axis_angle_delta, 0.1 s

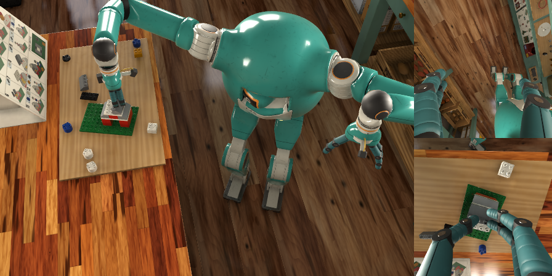R 294 -481 934, 0 1 -100, 86 52 0, 13, tips 0 -16 145, 12 15 147, -12 15 147. L 371 296 1032, 1 0 -100, 0 -100 0, 126, tips 0 75 145, 12 -74 147, -12 -74 147. Base. Camera 1152 112 2158, -53 -17 -83, -29 96 -1

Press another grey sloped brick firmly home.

right position: 0.0 0.0 -0.3; gripper: 1.4; thumb: 0.0 0.0 0.0; index: 0.0 0.0 0.0; middle: 0.0 0.0 0.0
left position: 0.0 0.0 0.0
base: 0.0 0.0 0.0
